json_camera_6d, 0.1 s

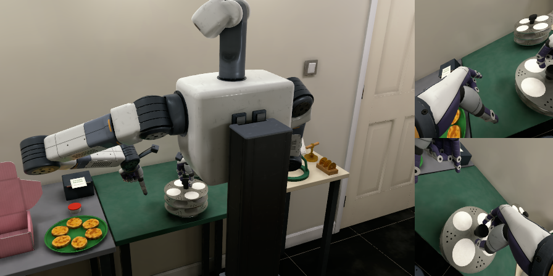R -87 175 1608, 0 92 40, -62 -31 72, 27, tips 15 18 124, 15 76 126, 7 44 66, -10 42 58, -22 41 52. L -260 183 1551, 23 85 48, 42 36 -84, 71, tips 15 12 123, 16 -106 124, 6 -44 74, -10 -40 66, -22 -39 60. Base. Camera 937, 1 -92 -39
{"right": {"position": [-0.087, 0.175, 1.608], "rotation": [-0.783, 0.249, -0.569, -0.621, -0.309, 0.720], "gripper": 0.027, "thumb": [0.015, 0.018, 0.124], "index": [0.015, 0.076, 0.126], "middle": [0.007, 0.044, 0.066], "ring": [-0.010, 0.042, 0.058], "little": [-0.022, 0.041, 0.052]}, "left": {"position": [-0.260, 0.183, 1.551], "rotation": [0.880, -0.392, 0.270, 0.416, 0.359, -0.835], "gripper": 0.071, "thumb": [0.015, 0.012, 0.123], "index": [0.016, -0.106, 0.124], "middle": [0.006, -0.044, 0.074], "ring": [-0.010, -0.040, 0.066], "little": [-0.022, -0.039, 0.060]}, "base": [0.000, 0.000, 0.000]}

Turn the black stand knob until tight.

{"right": {"position": [-0.087, 0.174, 1.609], "rotation": [-0.422, 0.356, -0.834, -0.906, -0.171, 0.386], "gripper": 0.029, "thumb": [0.014, 0.017, 0.124], "index": [0.015, 0.077, 0.126], "middle": [0.006, 0.045, 0.072], "ring": [-0.010, 0.040, 0.064], "little": [-0.022, 0.040, 0.056]}, "left": {"position": [-0.260, 0.183, 1.551], "rotation": [0.880, -0.391, 0.270, 0.416, 0.359, -0.835], "gripper": 0.071, "thumb": [0.015, 0.011, 0.123], "index": [0.016, -0.106, 0.124], "middle": [0.006, -0.044, 0.074], "ring": [-0.010, -0.040, 0.065], "little": [-0.021, -0.039, 0.060]}, "base": [0.000, 0.000, 0.000]}
